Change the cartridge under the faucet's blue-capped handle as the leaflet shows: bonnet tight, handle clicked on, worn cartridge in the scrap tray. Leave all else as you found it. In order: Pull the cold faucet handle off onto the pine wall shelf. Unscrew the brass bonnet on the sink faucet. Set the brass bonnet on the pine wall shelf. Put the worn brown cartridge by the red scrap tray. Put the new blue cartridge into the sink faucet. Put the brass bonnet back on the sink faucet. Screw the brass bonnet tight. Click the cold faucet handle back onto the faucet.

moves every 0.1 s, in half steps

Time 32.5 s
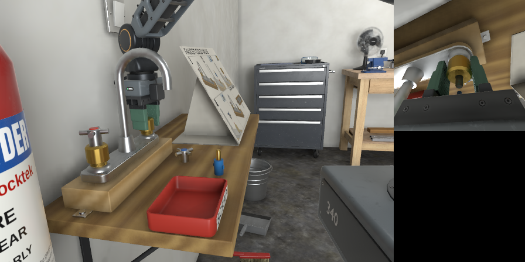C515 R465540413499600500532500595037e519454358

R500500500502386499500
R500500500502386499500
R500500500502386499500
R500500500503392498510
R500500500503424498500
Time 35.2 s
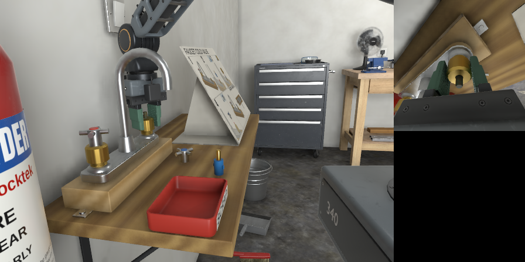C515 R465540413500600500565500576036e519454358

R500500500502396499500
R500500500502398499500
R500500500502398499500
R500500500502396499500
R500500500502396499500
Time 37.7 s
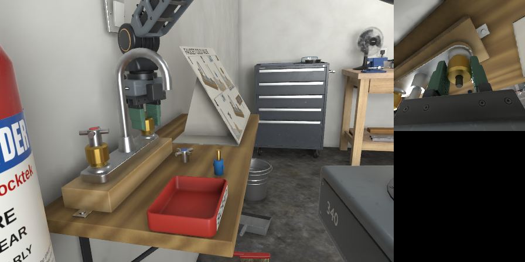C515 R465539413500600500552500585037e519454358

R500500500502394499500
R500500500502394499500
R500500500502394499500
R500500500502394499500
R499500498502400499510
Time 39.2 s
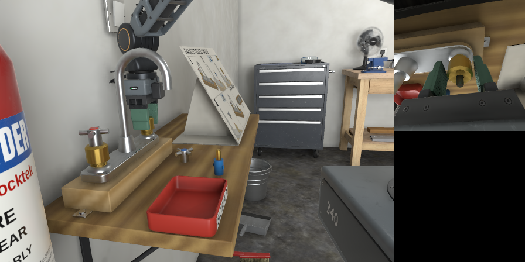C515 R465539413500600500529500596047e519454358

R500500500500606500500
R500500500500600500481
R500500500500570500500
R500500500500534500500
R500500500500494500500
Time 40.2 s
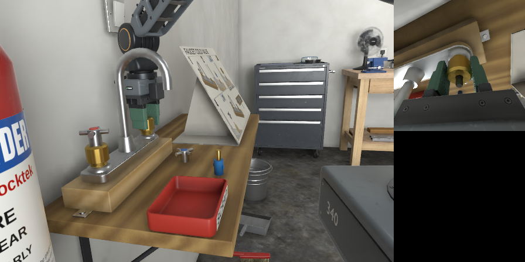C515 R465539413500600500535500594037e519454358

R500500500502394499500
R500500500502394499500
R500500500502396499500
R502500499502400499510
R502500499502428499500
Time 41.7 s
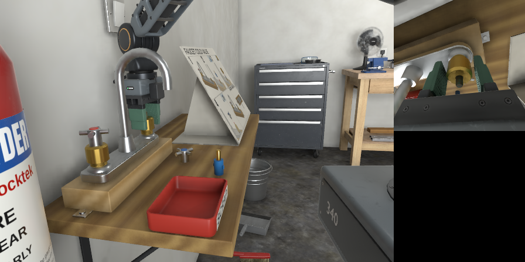C515 R465539413500600500548500588047e519454358

R500500500500600500481
R500500500500570500500
R500500500500538500500
R500500500501516502500
hold
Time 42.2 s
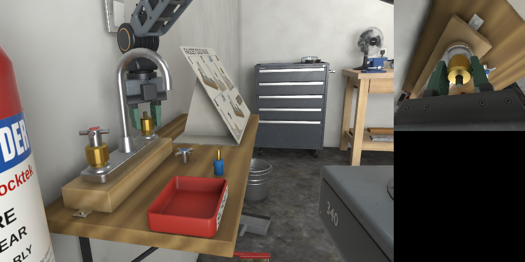C515 R465539413500600500587500550036e519454358

hold
hold
hold
R500500500500460500500
R500500500499422498500
R500500500499406498500
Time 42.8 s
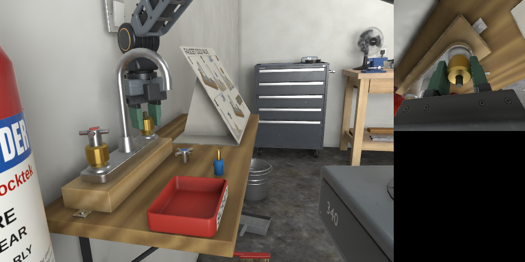C515 R465539413500600500570500572036e519454358

R500500500500406500500
R500500500502406499500
R500500500500406497500
R500500500502404499500
R500500500502404499500
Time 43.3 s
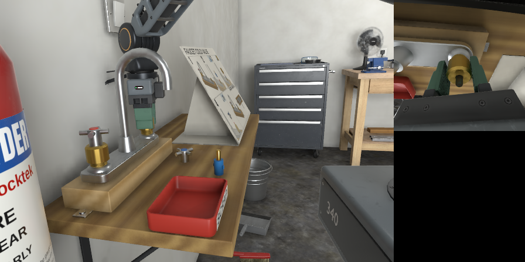C515 R465539413500600500490500599036e519454358

R500500500502406499500
R500500500502410499511
R499500498502434499500
R500500497502466499500
R500500497502506499500
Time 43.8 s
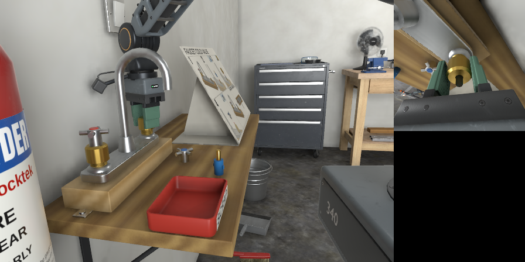C515 R465539413500600499431500573038e519454358

R500500500502540499500
R501498502501572502500
R500500500501594502500
R500498500500604500500
R498500501500606500500
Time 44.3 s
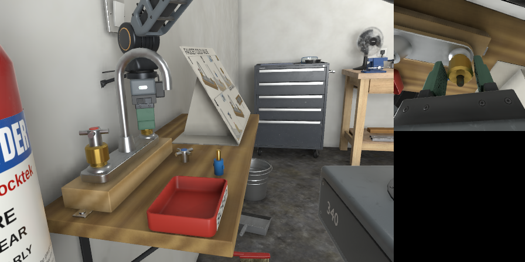C515 R465539413500600500491500600047e519454358

R500500500498606501500
R502500499498606501500
R500500500500606500500
R500500500500598500481
R500500500500570500500
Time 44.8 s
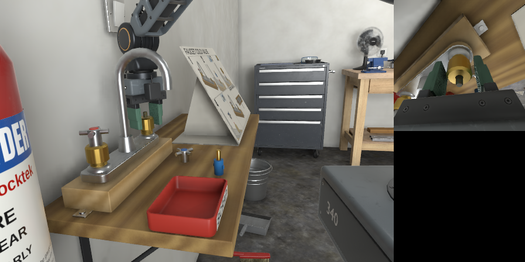C515 R465539413500600500576500565047e519454358

R500500500500536500500
R500500500500494500500
R500500500500460500500
R500500500500428500500
R500500500500406500500
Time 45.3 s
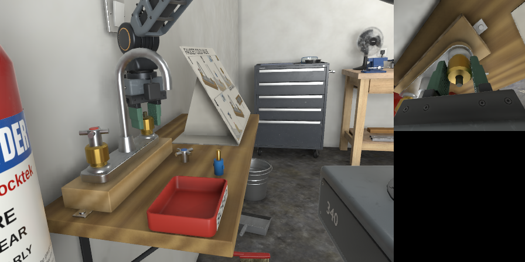C515 R465539413500600500567500574037e519454358

R500500500500396500500
R500500500502394499500
R500500500502394499500
R500500500502394499500
R500500500502396499500
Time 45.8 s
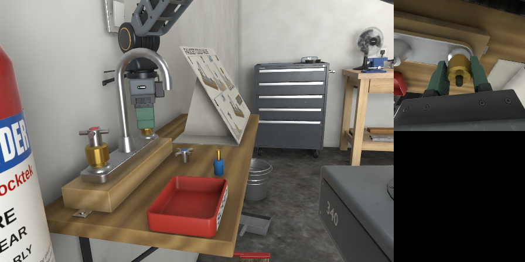C515 R465539413500600500477500597037e519454358

R500500500502400499510
R502500499502428499500
R502500499502464499500
R502500499502506499500
R500498500501540502500
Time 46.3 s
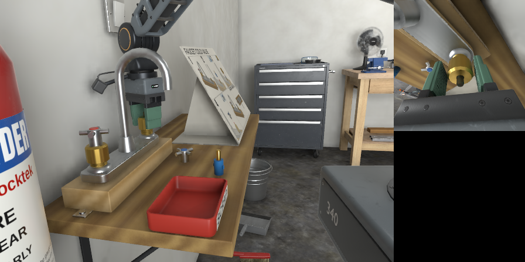C515 R465539413500600500434500575047e519454358

R498500501501572502500
R500500500500594500500
R499500498500604500500
R500500500500606500500
R500500500498606501500
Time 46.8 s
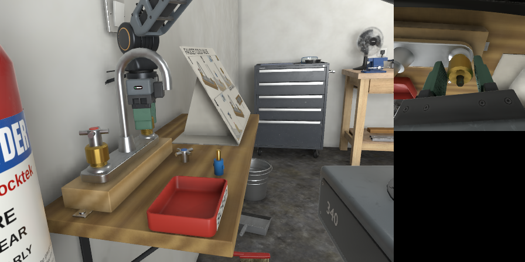C515 R465539413500600500511500599047e519454358

R500500500498604501500
R500500500500606500500
R500500500500600500481
R500500500501570502500
R500500500500534500500
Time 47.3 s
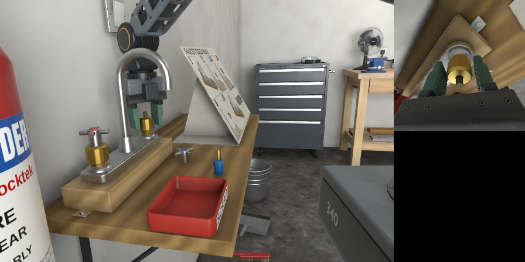C515 R465539413500600500583500556044e519454358

R500498500500494500500
R500500500500460500500
R500500500500428500500
R500500500500406500500
R500500500500396500500
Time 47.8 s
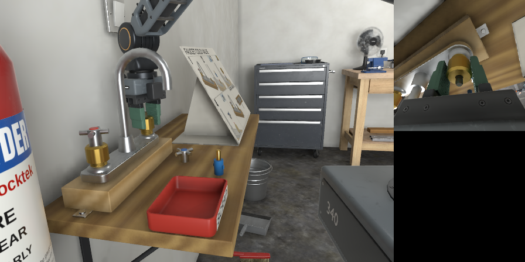C515 R465539413500600500552500586037e519454358

R500500500502394499500
R500500500502394499500
R500500500502396499500
R499500498502396499500
R499500498502400499510
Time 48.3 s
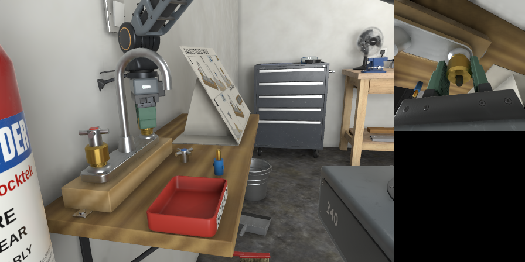C515 R465539414500600500459500591037e519454358

R499500498502428499500
R500500497502464499500
R500500497500506500500
R500498500500540500500
R500498503500572500500
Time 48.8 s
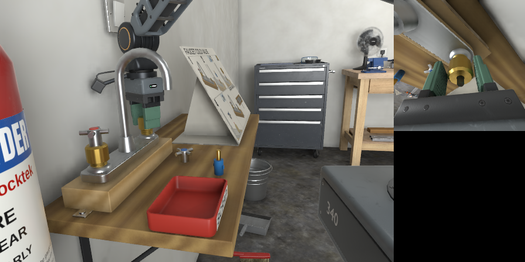C515 R465539413500600500442500581047e519454358

R500500500501594502500
R500500500501604502500
R500500500500604500500
R500500500498606501500
R500500500498606501500
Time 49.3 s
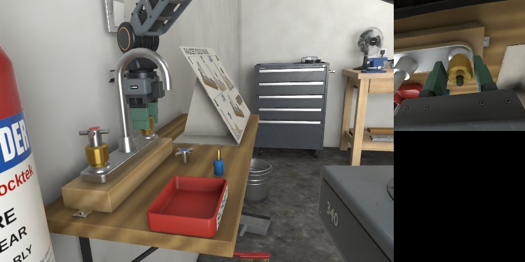C515 R465539413500600500529500596047e519454358

R500500500500606500500
R500500500500600500481
R500500500500570500500
R500500500500538500500
R500500500500516500500
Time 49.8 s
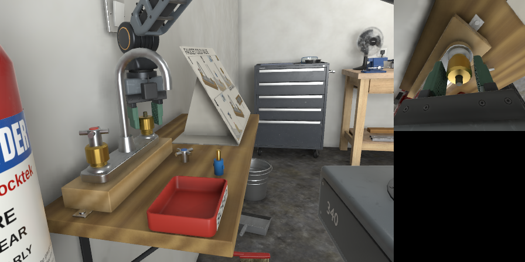C515 R465539413500600500586500552043e519454358

hold
hold
hold
hold
R500500500500460500500
R500500500500422500500
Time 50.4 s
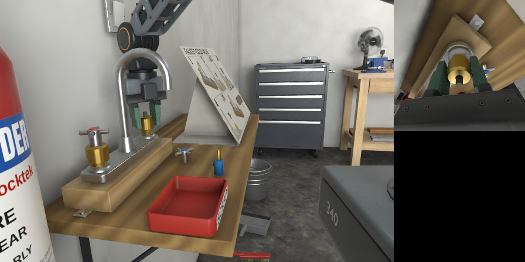C515 R465539413500600500581500559036e519454358

R500500500500406500500
R500500500500406500500
R500500500502406499500
R500500500502406499500
R500500500502406499500
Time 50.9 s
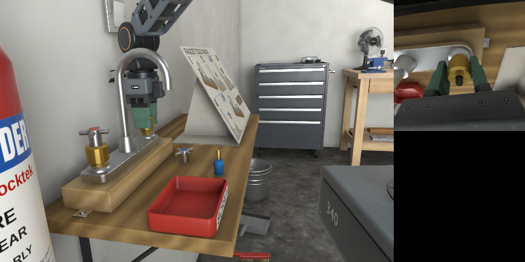C515 R465539413500600500507500600036e519454358

R500500500502404499500
R500500500502404499500
R502500499502410499511
R502500499502436499500
R502500499502468499500
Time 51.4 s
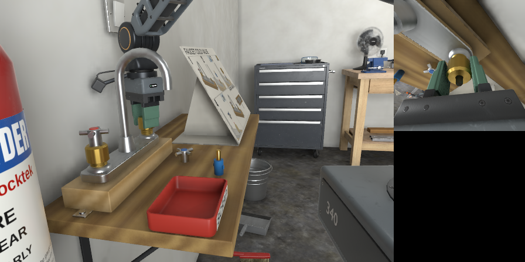C515 R465539414500600499435500576036e519454358

R502500499502506499500
R502500499502538499500
R500500497500570500500
R500500497501592502500
R500498500501602502500
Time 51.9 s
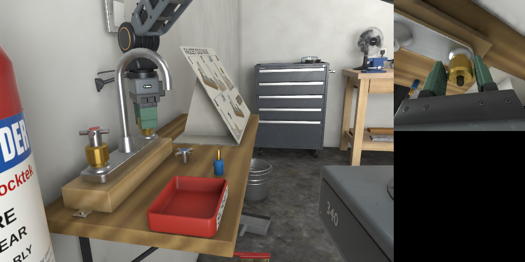C515 R465539413500600500470500595047e519454358

R500498500500604500500
R500500503500602500500
R498500501500602500500
R500500500500602500500
R500500500498596501481
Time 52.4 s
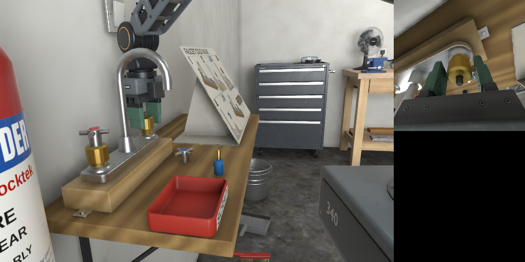C515 R465539413500600500560500580047e519454358

R500500500498570501500
R500500500500536500500
R500500500500494500500
R500500500500460500500
R500500500500430500500
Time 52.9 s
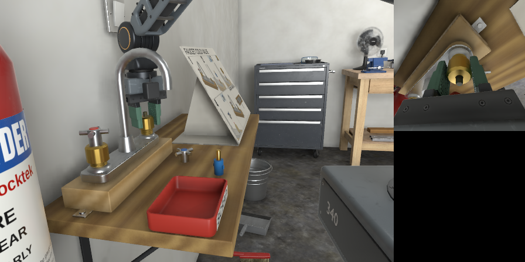C515 R465539413500600500574500567036e519454358

R502500499502410499500
R500500500502400499500
R500500500502396499500
R500500500502398499500
R500500500502398499500
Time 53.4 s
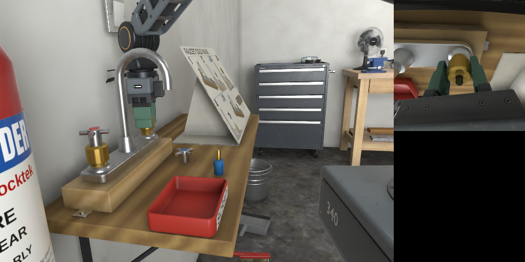C515 R465538413500600500494500600036e519454358

R502500499502398499500
R502500499502404499511
R502500499502430499500
R502500499502464499500
R502500499502504499500
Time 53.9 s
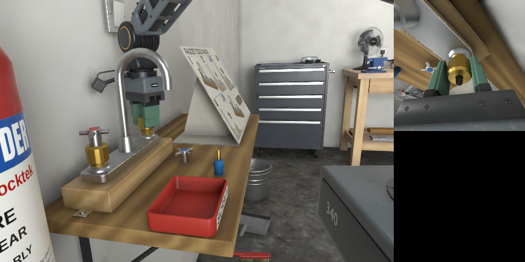C515 R465538413500600500431500573036e519454358

R502500499500540500500
R500500500501572502500
R500500500500592500500
R500500500500600500500
R498500501500602500500
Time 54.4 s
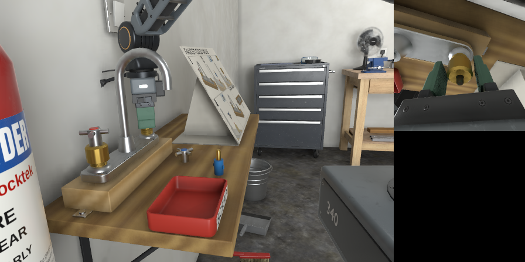C515 R465539413500600500489500599047e519454358

R500500500500602500500
R500500500500602500500
R500500500501602502500
R500500500500596503481
R500498500498568501500
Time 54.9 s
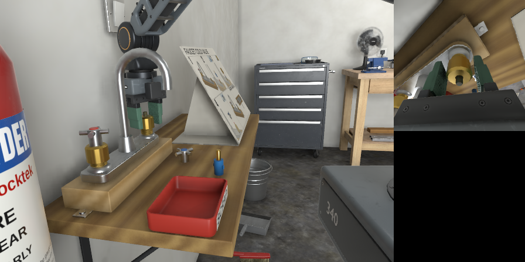C515 R465539413500600500573500569047e519454358

R500498500500536500500
R500500500500496500500
R500500500500460500500
R500500500500430500500
R500502500500408500500
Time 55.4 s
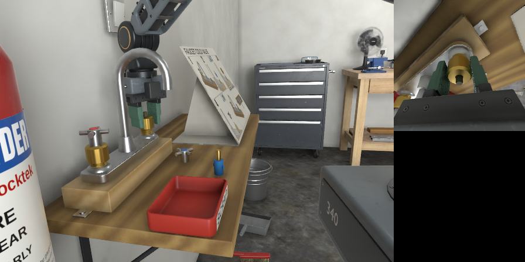C515 R465538413500600500564500577037e519454358

R500502500500400497500
R500502500500398497500
R500502500502398499500
R500502500502398499500
R502502499502398499500
